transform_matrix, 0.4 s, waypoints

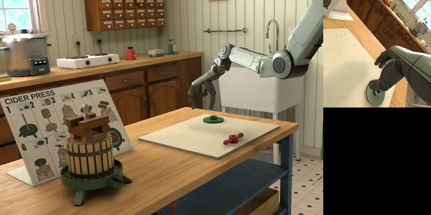R 243 -657 100, -2 -2 -100, 72 -70 0, 59, tips 19 17 149, 31 95 150, 8 95 150, -13 48 80. Base. Camera 967 839 482, -33 -92 -23, -94 35 -5
matrix: 0.699 0.715 -0.020 0.243 0.715 -0.699 -0.017 -0.657 -0.026 -0.002 -1.000 0.100; gripper: 0.059; thumb: 0.019 0.017 0.149; index: 0.031 0.095 0.150; middle: 0.008 0.095 0.150; ring: -0.013 0.048 0.080
base: 0.000 0.000 0.000

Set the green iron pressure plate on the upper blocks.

matrix: 0.770 0.638 -0.003 0.177 0.638 -0.770 0.004 -0.686 0.000 -0.005 -1.000 0.072; thumb: 0.020 0.017 0.149; ring: -0.013 0.049 0.080
